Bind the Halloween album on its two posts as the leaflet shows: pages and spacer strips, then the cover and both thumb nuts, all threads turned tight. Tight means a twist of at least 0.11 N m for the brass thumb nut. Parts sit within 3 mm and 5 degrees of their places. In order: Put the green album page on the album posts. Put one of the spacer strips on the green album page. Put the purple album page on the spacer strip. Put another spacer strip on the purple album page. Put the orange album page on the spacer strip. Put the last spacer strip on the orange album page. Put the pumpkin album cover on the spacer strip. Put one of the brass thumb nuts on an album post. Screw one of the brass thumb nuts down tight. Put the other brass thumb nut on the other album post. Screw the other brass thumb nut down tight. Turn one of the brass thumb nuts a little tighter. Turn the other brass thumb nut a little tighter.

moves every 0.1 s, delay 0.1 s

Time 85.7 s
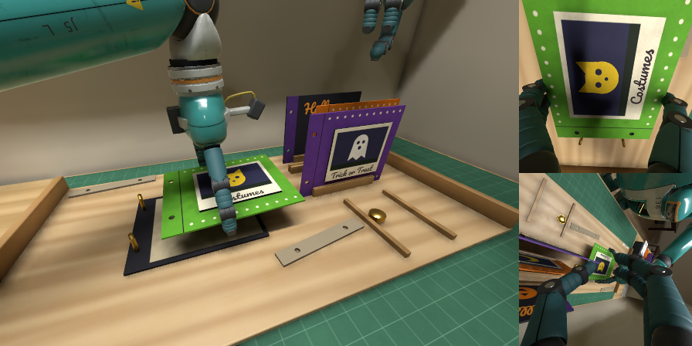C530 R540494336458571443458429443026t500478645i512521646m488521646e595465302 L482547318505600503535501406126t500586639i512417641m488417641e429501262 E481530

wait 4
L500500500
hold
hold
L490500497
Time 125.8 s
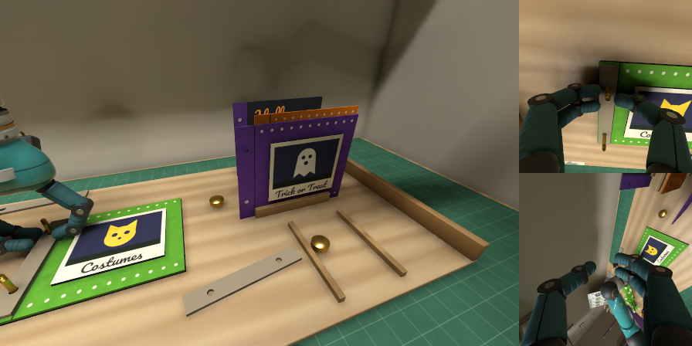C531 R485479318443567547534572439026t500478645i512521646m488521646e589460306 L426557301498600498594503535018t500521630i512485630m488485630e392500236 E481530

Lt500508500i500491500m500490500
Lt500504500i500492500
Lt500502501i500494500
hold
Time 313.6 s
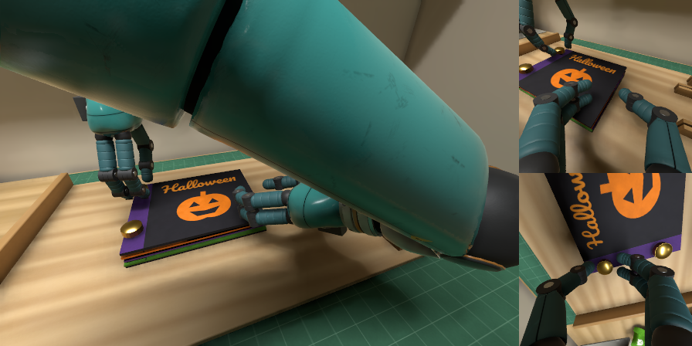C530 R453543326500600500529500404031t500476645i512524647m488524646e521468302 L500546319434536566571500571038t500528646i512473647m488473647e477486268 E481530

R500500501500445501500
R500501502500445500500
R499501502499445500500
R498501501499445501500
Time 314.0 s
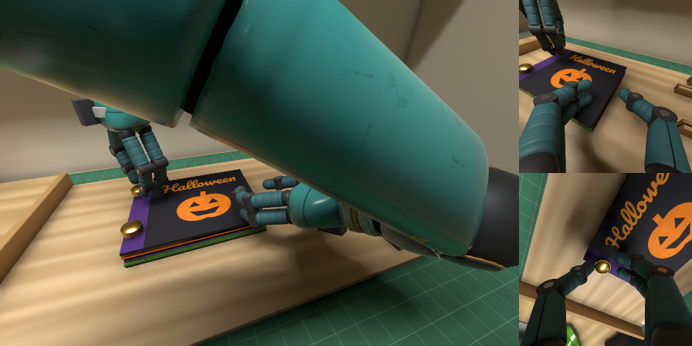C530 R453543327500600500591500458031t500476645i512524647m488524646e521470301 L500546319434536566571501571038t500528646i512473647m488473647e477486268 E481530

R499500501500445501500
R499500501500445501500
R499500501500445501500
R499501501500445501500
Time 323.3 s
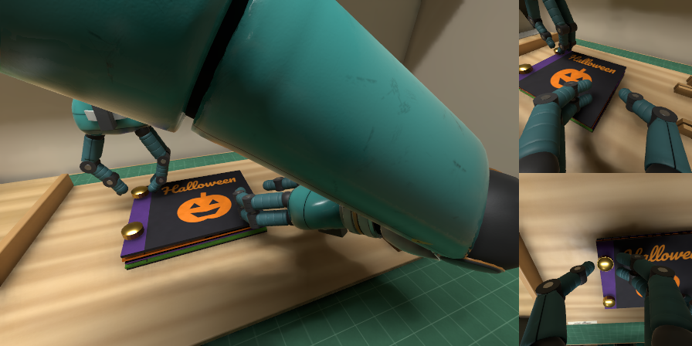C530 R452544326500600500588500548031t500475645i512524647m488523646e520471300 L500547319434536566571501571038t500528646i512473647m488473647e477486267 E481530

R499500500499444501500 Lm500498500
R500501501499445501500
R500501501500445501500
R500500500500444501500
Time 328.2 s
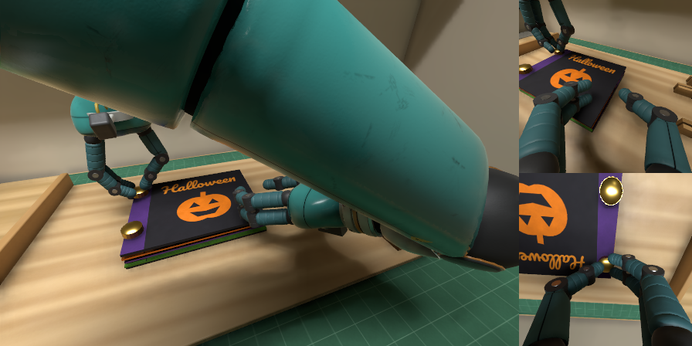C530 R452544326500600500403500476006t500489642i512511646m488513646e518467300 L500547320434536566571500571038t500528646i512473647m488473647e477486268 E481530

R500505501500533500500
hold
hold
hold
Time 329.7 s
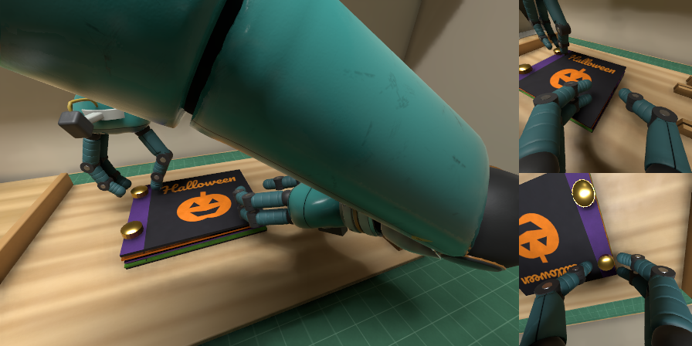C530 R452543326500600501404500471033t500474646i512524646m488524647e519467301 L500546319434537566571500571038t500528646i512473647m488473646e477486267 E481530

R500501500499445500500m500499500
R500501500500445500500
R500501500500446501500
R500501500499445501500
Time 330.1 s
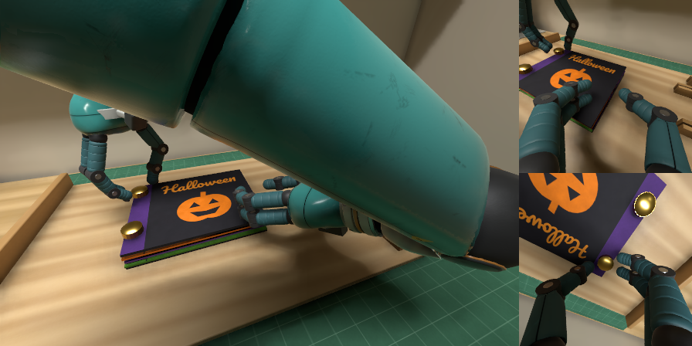C530 R452543326500600500457500410031t500475645i512524646m488523647e520468301 L500546319434537566571500571038t500528646i512473647m488473647e477486267 E481530

R500501501499444501500
R500501500500444501500 Lm500499501
R500501500500445501500
R500501500500445500500
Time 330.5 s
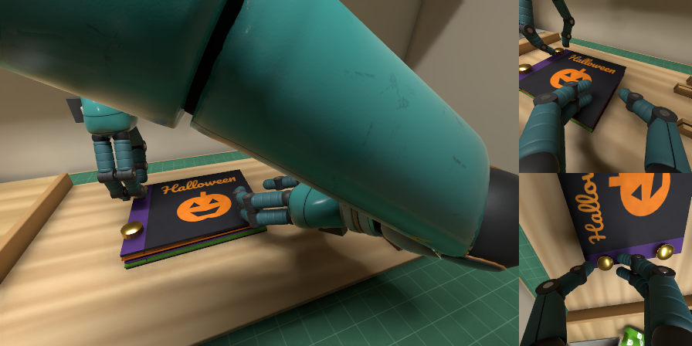C530 R452543326500600500539500408031t500475645i512524646m488523647e520469301 L500546319434537566571500571038t500528646i512473647m488473647e477486267 E481530

R500501501500445500500
R499501500499445501500
R499501500499445501500
R500501501500445501500
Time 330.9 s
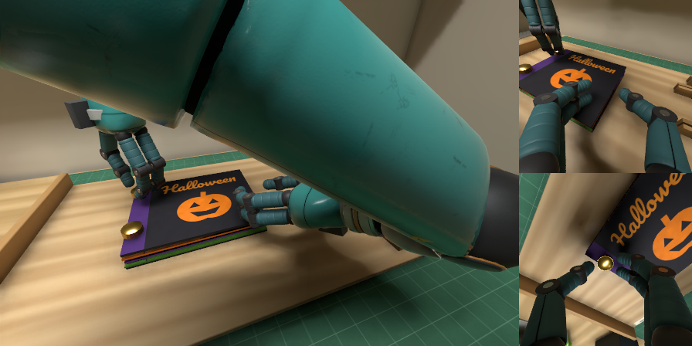C530 R452544326500600500595500467031t500475645i512524646m488523647e520470301 L500546319434536566571500571038t500528646i512473647m488473647e477486267 E481530

R500500501500445501500
R500500500500444501500
R500501500500445501500
R500501501500445501500
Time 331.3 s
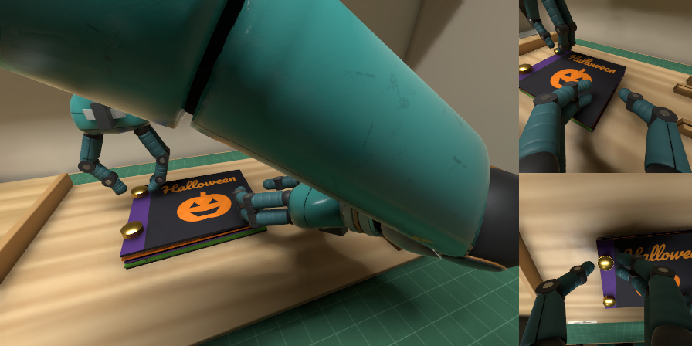C530 R452544326500600500587500549031t500475645i512524646m488523647e520471301 L500546319434536566571500571038t500528646i512473647m488473647e477486267 E481530

R500500501500445500500
R500500500500445500500
R500501500499445501500 Lm500499500
R500501500499445501500
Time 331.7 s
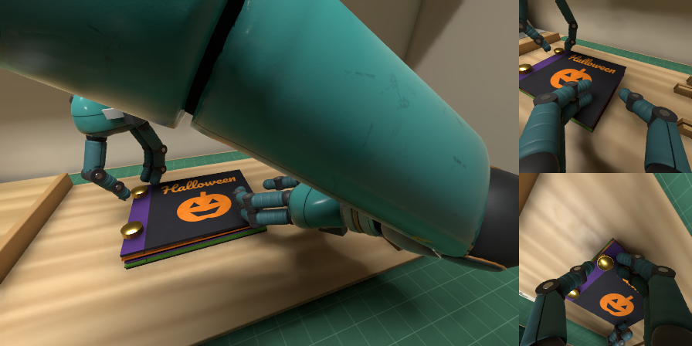C530 R452544326500600500523500597031t500475645i512524646m488523647e520472301 L500546319434536566571500571038t500528646i512473647m488473647e477486267 E481530

R500501501500445501500
R500501500500445501500
R500502500500444500500
R500503500500445500500
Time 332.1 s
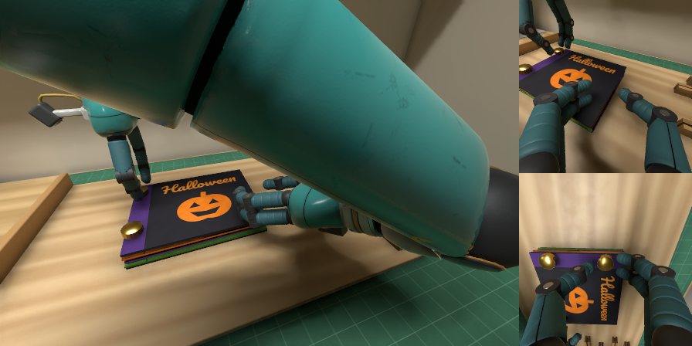C530 R452544326500600501443499582031t500475645i512524646m488523647e520472301 L500547319434536566571500571038t500528646i512473647m488473646e477486267 E481530

R500503500499449501500
R500502501499468501500 Lm500499501
R500500501500489500500
hold
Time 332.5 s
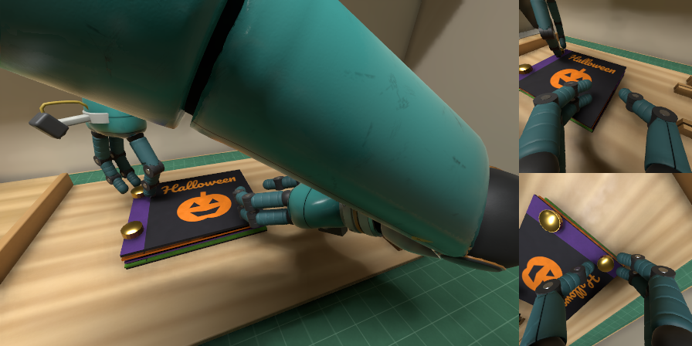C530 R452545326500600500410500545031t500475645i512524646m488523647e521473301 L500547319434536566571500571038t500528646i512473647m488473647e477486267 E481530

hold
hold
R500502500t500505500i500496500m500495500
R500503500
R500503501i500496500m500495500
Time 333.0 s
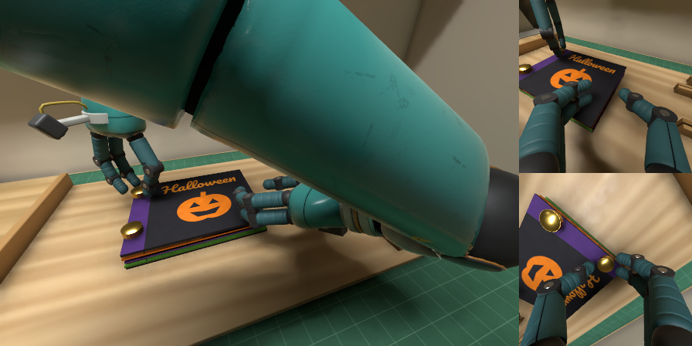C530 R452545326500600500411500545025t500479645i512521646m488520647e520473301 L500547319434536566571500571038t500528646i512473647m488473647e477486267 E481530

R500502501t500505500i500496500m500495500
Rt500502500i500496500m500495500
Rt500499500i500496500m500495500
Ri500496500m500499500
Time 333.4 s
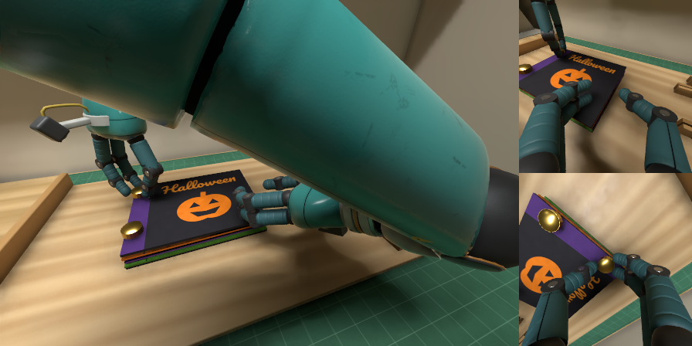C530 R452545326500600500411500545019t500480646i512517646m488516647e520473301 L500547319434536566571500571038t500528646i512473647m488473647e477486267 E481530

R499501501500504500500i500496500
R500501500500523500500t500505498i500498499m500495498
R500500500500544499500t500516494i500491496m500488495
R500500501500554499500t500522491i500487494m500482493
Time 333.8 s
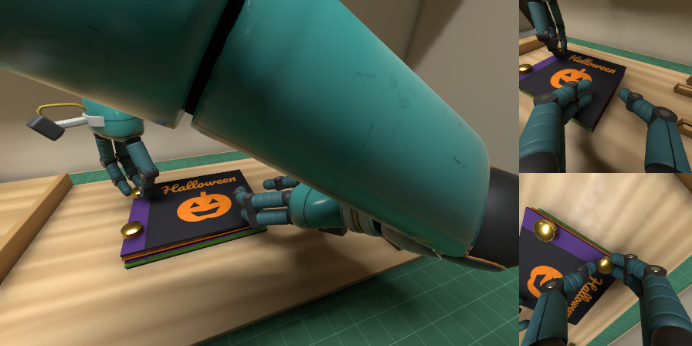C530 R452546326500600500431500572016t500481645i512515646m488515647e520473301 L500547319434536566571501571038t500528646i512473647m488473647e477486267 E481530

R500500501500555499500t500521491i500486494m500482492
R500500501500555499500t500523489i500484493m500480491
R500500501501555499500t500525488i500482493m500478490
R501500501501555499500
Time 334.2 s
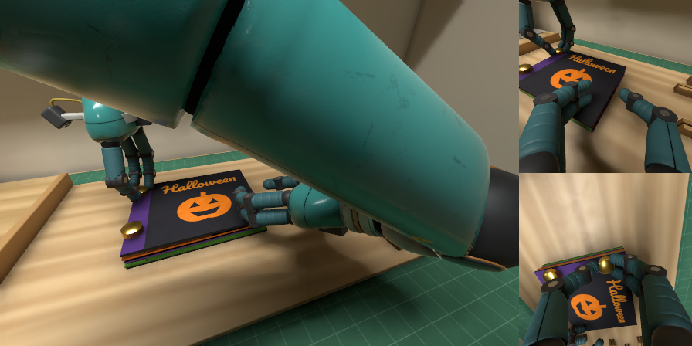C530 R451546326501600500508500600014t500483645i512513645m488514646e520473300 L500546319434536566571500571038t500528646i512473647m488473647e477486267 E481530

R501500501500555500500i500483493
R501500501500556500500
R501500500500556499500
R501500500500555499500
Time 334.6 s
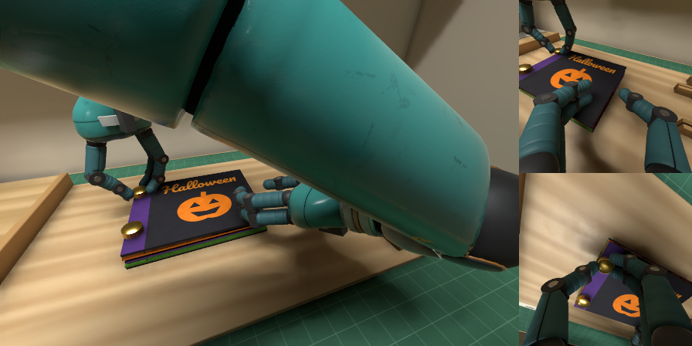C530 R452546326500600500579500561014t500483645i512513646m488514646e520473301 L500546319434537566571500571038t500528646i512473647m488473647e477486267 E481530

R501500500500555499500
R501500500500555499500e498495499
R501500500500555499500
R500500500500556499500
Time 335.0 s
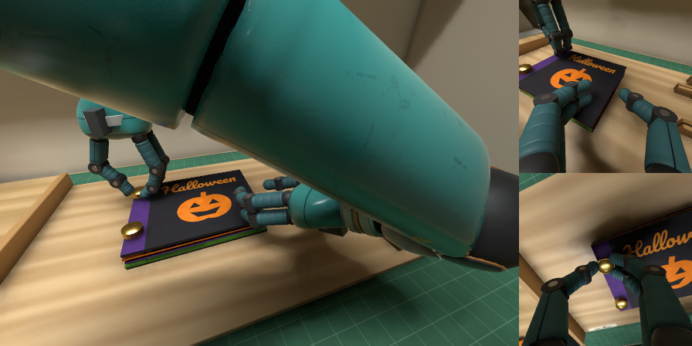C530 R452546326500600500598500483014t500483645i512513646m488514646e520471300 L500547319434537566571500571038t500528646i512473647m488473647e477486267 E481530

R500500500500556499500
R500500500500555499500
R500500500500555499500
R500500500500555499500
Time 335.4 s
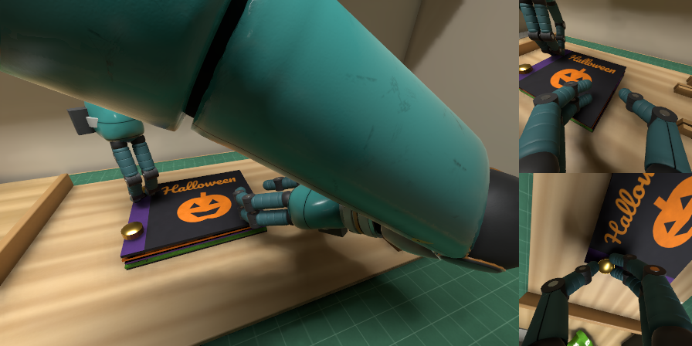C530 R452546326500600500553500415014t500483645i512513646m488514646e519471300 L500547319434536566571501571038t500528646i512473647m488473647e477486267 E481530

R500500500500555499500
R500500500500555499500
R500500500500555500500
R500500500500555500500
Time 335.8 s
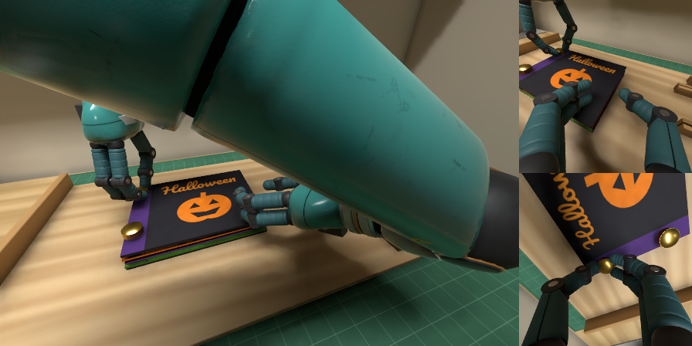C530 R452546326500600500472500404014t500483645i512513646m488514646e519470300 L500547319434536566571501571038t500528646i512473647m488473647e477486267 E481530

R500500500500555499500 Lm500498500
R499500500500555499500
R500500500500555499500
R500500500500556500500
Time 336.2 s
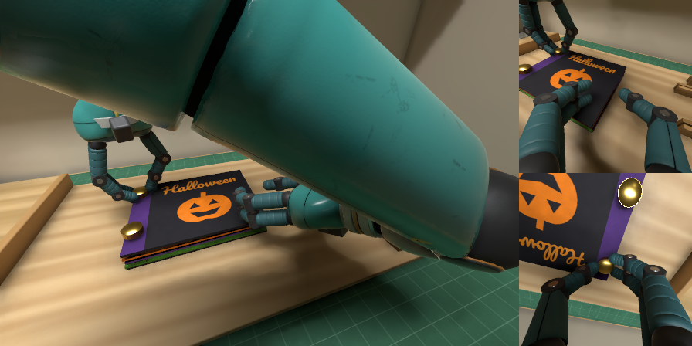C530 R452546326500600500410500456014t500483645i512513646m488514646e519469300 L500547319434536566571501571038t500528646i512473647m488473646e477486267 E481530

R500500501500552500500
R500500501500532499500 Lm500499501
R500500501500511499500
hold
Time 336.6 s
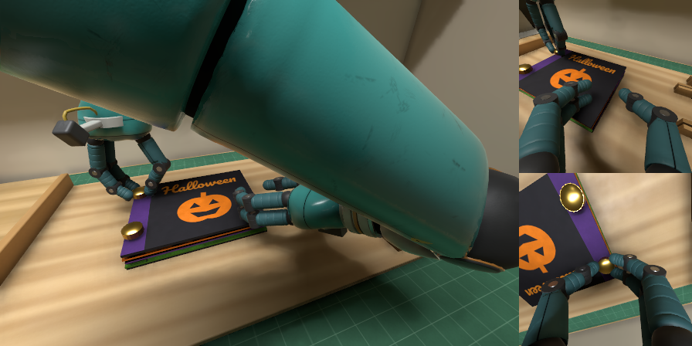C530 R452546326500600500400500505014t500483645i512513646m488514646e518468300 L500547319434536566571500571038t500528646i512473647m488473646e477486267 E481530

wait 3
Rt500513495i500491497m500488496
Rt500501500i500499500m500499500
Rt500499500i500501500m500501500
R500500501t500498500i500502500m500502500
Rt500497499i500503499m500503499
R500499500t500494500i500507500m500508500
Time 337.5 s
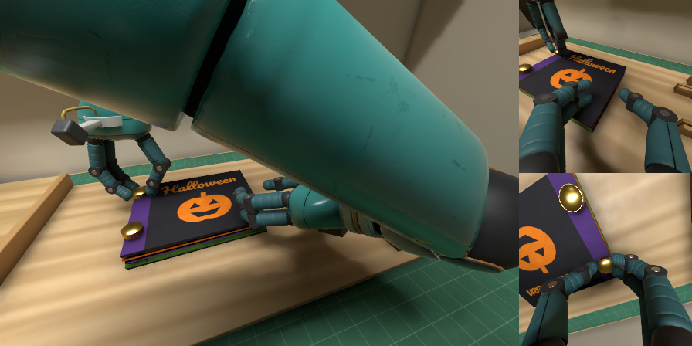C530 R452546326500600500400500505019t500480645i512516646m488516647e518468300 L500547319434536566571500571038t500528646i512473647m488473646e477486267 E481530

R500497500i500508500m500507500
R500496500500496500500t500498501i500505501m500505500
R500497500500477501500i500502500
R500498500500456501500 Lm500499501
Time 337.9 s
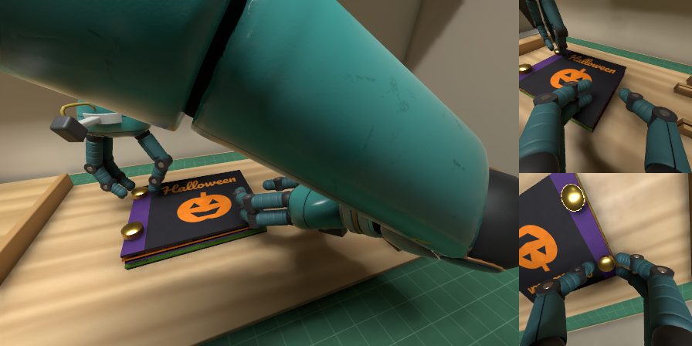C530 R452544326500600501400500498031t500475645i512523647m488523647e519467300 L500547319434536566571501571038t500528646i512473647m488473646e477486267 E481530

R500500501499447501500
R499501500499445500500
R499501500500444501500
R500500500500445501500t500499500
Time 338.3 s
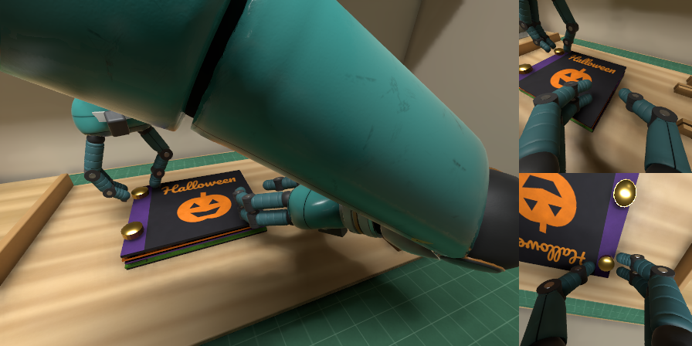C530 R451544326500600500432500427030t500476646i512523646m488524647e519469300 L500547319434536566571501571038t500528646i512473647m488473647e477486267 E481530

R500500501500445501500 Lm500498501
R499500501500445501500
R500500500500445500500
R500501500500445500500
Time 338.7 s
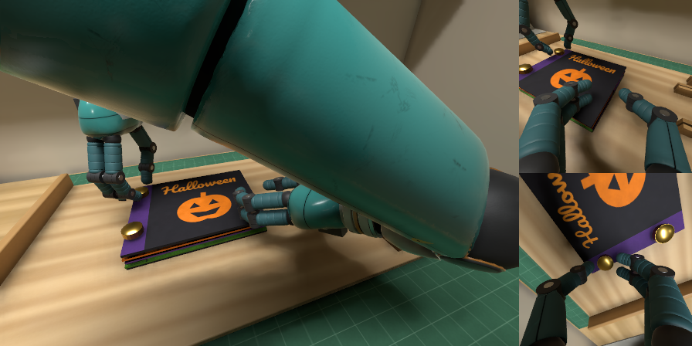C530 R452544326500600500508500400031t500475646i512523646m488524647e520470300 L500547319434536566571501571038t500528646i512473647m488473647e477486267 E481530

R500501501500445501500
R500500501499444501500
R500500501500445501500
R500500500500445501500
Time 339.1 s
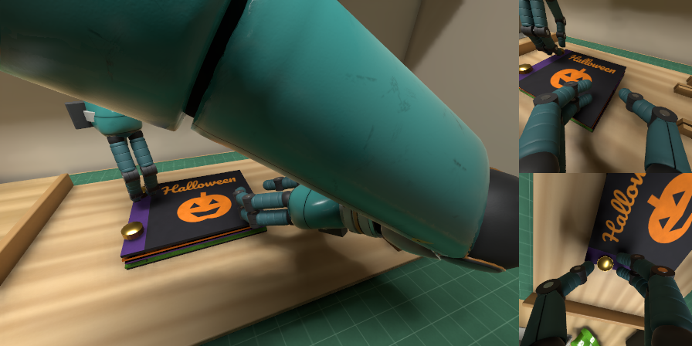C530 R452544326500600500580500440031t500475646i512523646m488524647e520471301 L500547319434536566571501571038t500528646i512473647m488473647e477486267 E481530

R500500500500444501500
R499500500500444501500
R500501500500446500500
R500501501500445500500
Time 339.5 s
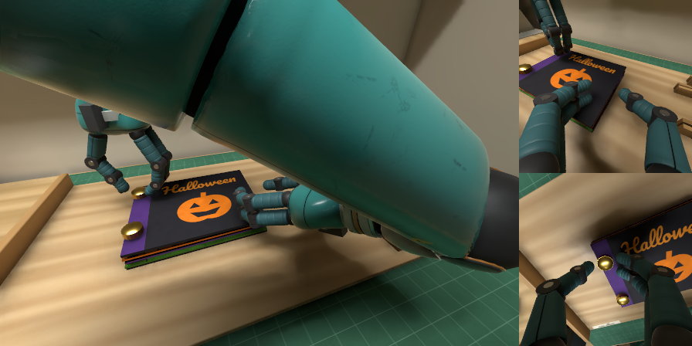C530 R452544326500600500598500519031t500475646i512523646m488524647e520471301 L500547319434536566571501571038t500528646i512473647m488473647e477486267 E481530

R500500501499445501500
R500500500499445501500
R500500500500444501500
R499500500500445501500
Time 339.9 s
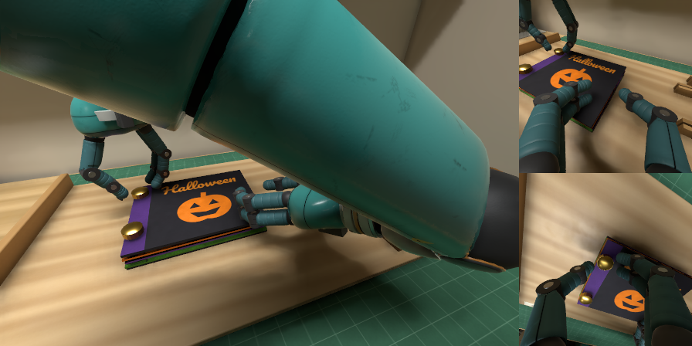C530 R452544326500600500551500586031t500475646i512523646m488524647e520472301 L500547319434536566571501571038t500528646i512473647m488473647e477486267 E481530

R500500501500445501500
R500501501500445501500
R500502501500445500500
R500502500500444500500
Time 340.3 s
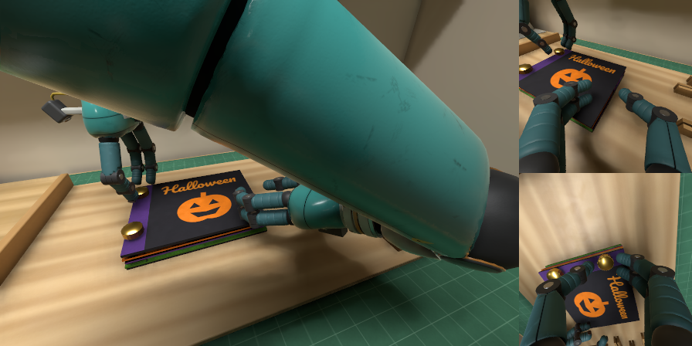C530 R452544326500600501471499596031t500475646i512523646m488524647e520473301 L500547319434536566571501571038t500528646i512473647m488473647e477486267 E481530

R500502500500445501500 Lm500498500
R500502501499449501500
R500502501499469500500
R499501500500489500500
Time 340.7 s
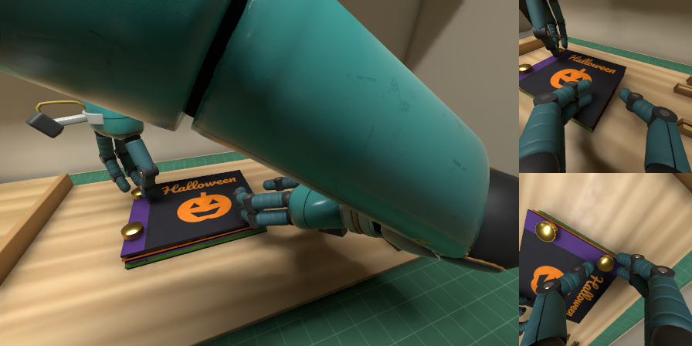C530 R452545326500600500413500548031t500475646i512523646m488524647e520473300 L500547320434536566571501571038t500528646i512473647m488473646e477486267 E481530

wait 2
Lm500499501
hold
Rt500505500i500497500m500496500
R501501500i500496500m500495500
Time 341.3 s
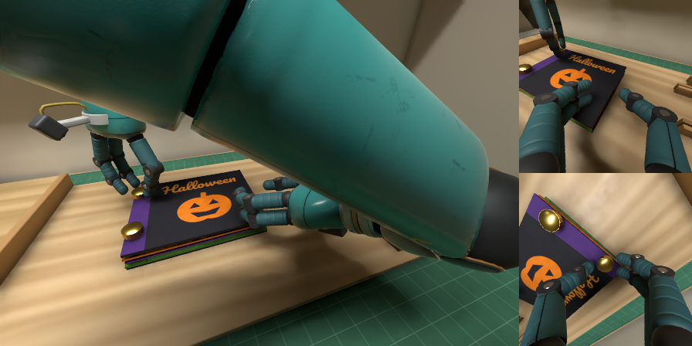C530 R452545326500600500410500545030t500476646i512523646m488523647e520473300 L500547319434536566571500571038t500528646i512473647m488473646e477486267 E481530

R501502500t500505500i500496500m500495500
Rt500505500i500496500m500495500
R500502501t500505500i500496500m500495500
Rt500501500i500496500m500495500
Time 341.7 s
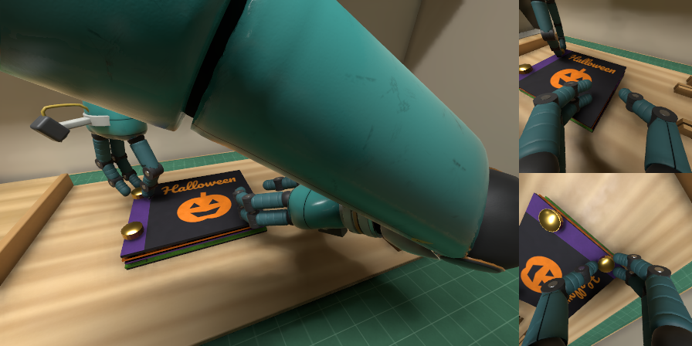C530 R452546326500600500411500545019t500481646i512518646m488517647e520474301 L500547319434536566571501571038t500528646i512473647m488473647e477486267 E481530

Ri500496500m500495500
Rt500507497i500497499m500496498
R500501500500504500500t500518492i500490496m500489495
R500501500500523500500t500527487i500483493m500482492
R500501501500543499500t500528486i500481492m500480491
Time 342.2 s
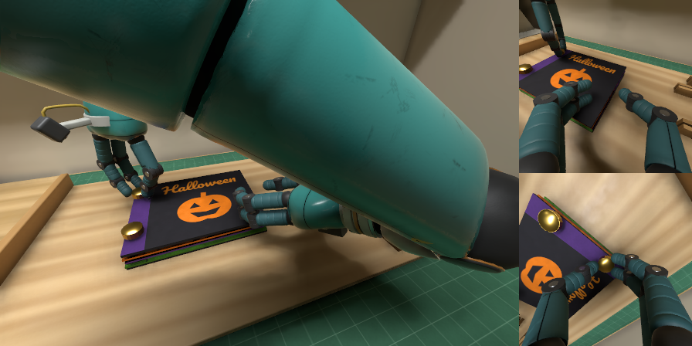C530 R452546326500600500414500551015t500483645i512516646m488515646e521474301 L500547319434536566571501571038t500528646i512473647m488473647e477486267 E481530

R500501501500552499500t500526487
R500502501500554499500t500522490i500483493
R500504501500555499500t500518491
R501504501500555499500m500483493
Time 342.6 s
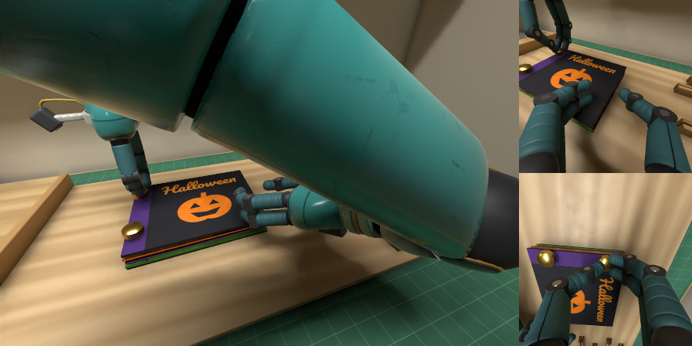C530 R452545326500600500474500597006t500490643i512513645m488513646e520473300 L500547320434536566571500571037t500528646i512473647m488473647e477486267 E481530

R501504501500555499500t500515493i500488495m500486494
R501504501500555499500t500511496i500491497m500489496
R501504501501554499500t500507498i500494498m500492497 Lm500498501
R501504501500555499500t500503499i500498499m500496498
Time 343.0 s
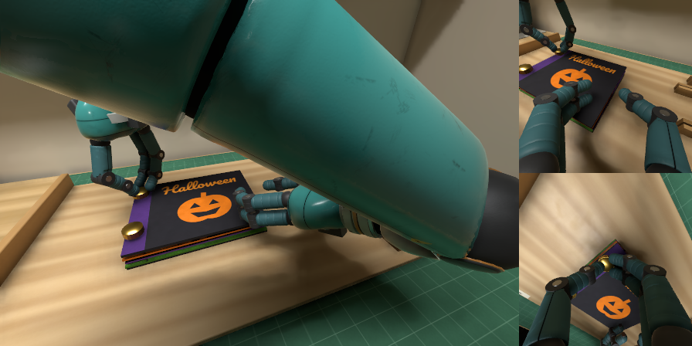C530 R452545326500600500554500584006t500490643i512513645m488513646e520473301 L500547319434536566571501571037t500528646i512473647m488473647e477486267 E481530

R501504501500554499500t500499501i500500499m500498499
R501504501500554498500
R502504501500554498500
R501505501500555499500t500501500i500500501
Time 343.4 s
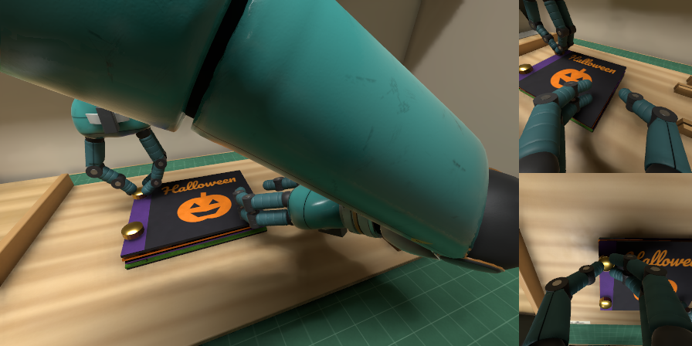C530 R451545326500600500598500518007t500489643i512514645m488513645e520472300 L500547319434536566571501571038t500528646i512473647m488473647e477486267 E481530

R502505501500555499500
R502504501500556499500
R502505501500555499500e499497500
R502505501500554498500t500501500e498497500
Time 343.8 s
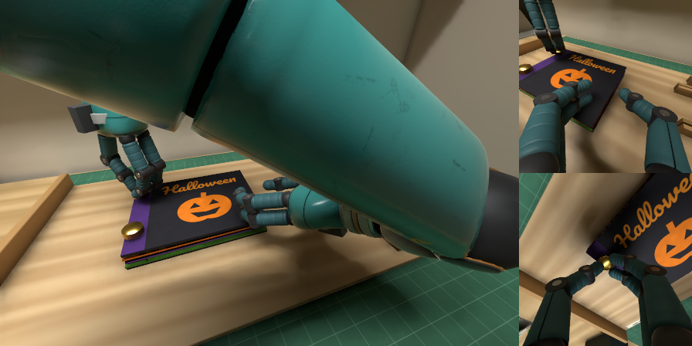C530 R451545326499600500580501440007t500489643i512513645m488512645e520471301 L500547319434536566571501571037t500528646i512473647m488473647e477486267 E481530

R502505501499554498500e499499500
R502505500499551499500e500501500 Lm500497501
R502505500500532499500
R502505500500512499500
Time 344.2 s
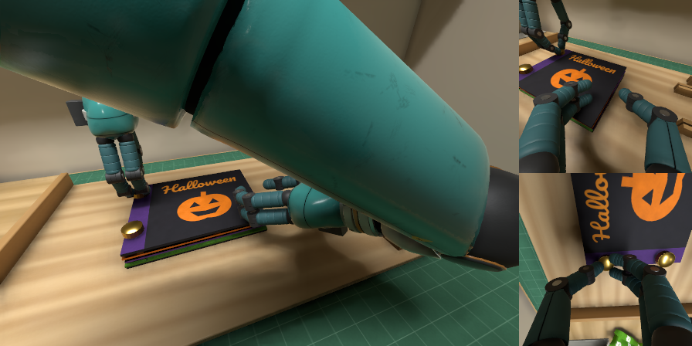C530 R454543329499600500517500401007t500489643i512513646m488513645e522469303 L503545322434536566571501571038t500528646i512473647m488473647e479485270 E481530

Rt500502500i500499499m500497499
hold
Rt500501500i500499500m500498500
Ri500500501m500499500
Rt500499500i500501500m500501500
Rt500497500i500502500m500502500
Rt500496500i500504500m500504500 Lm500498500
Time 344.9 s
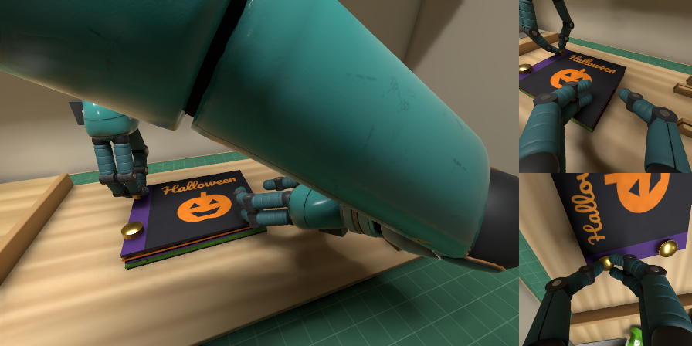C530 R452545326499600501512501401007t500489643i512514645m488513645e520470301 L500547319434536566571500571038t500528646i512473647m488473647e477486267 E481530

R501504499t500494501i500505500m500505500
R501503500t500488503i500508501m500509501
R501501500t500485504
R501499501500496500500t500483504
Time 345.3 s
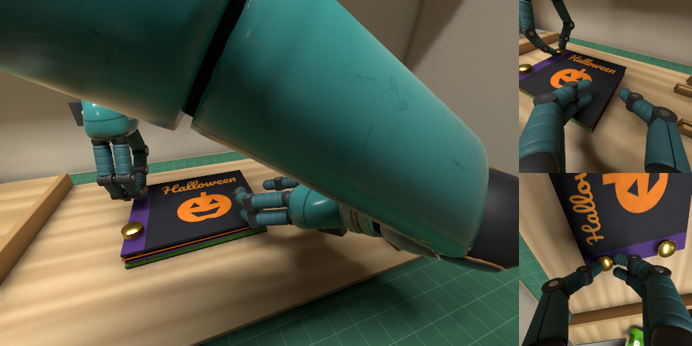C530 R452545326500600501512501401022t500482644i512521646m488521646e520470301 L500547319434536566571500571038t500528646i512473647m488473646e477486267 E481530

R501499501499478500500
R500498501499460500500t500499500 Lm500498501
R500499500500452500500t500503499i500501500
R499500500500450501500
